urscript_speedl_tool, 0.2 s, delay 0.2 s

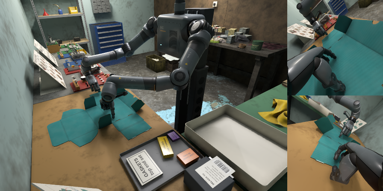R -378 586 1094, 15 98 -11, 41 -16 -90, 9, tips 17 29 107, 26 64 109, 6 44 75, -13 40 66. L -234 581 819, -1 100 0, 53 1 -85, 59, tips 16 5 123, 28 -98 125, 6 -44 74, -13 -41 66. Base. Camera 597, -2 50 86, 100 5 0

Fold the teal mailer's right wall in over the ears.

speedl(in_tool([-0.002, 0.001, 0.034, 0.00, 0.00, 0.00]), a=5) # right
rq_move(231) # right
set_thumb([0.000, 0.000, 0.000]) # right
set_index([0.000, 0.000, 0.000]) # right
set_middle([0.000, 0.000, 0.000]) # right
set_ring([0.000, 0.000, 0.000]) # right
speedl(in_tool([0.000, 0.000, 0.000, 0.00, 0.00, 0.00]), a=5) # left
rq_move(139) # left
set_thumb([0.000, 0.000, 0.000]) # left
set_index([0.000, 0.000, 0.000]) # left
set_middle([0.000, 0.000, 0.000]) # left
set_ring([0.000, 0.000, 0.000]) # left
set_base([0.000, 0.000, -0.01])
